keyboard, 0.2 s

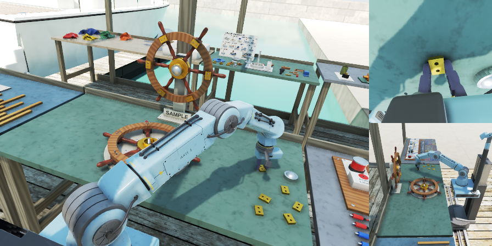R 365 638 830, 0 100 0, 99 0 12, 25. Base. Camera 651, 4 48 88, 100 -8 0

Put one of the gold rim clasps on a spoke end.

> r4 x24
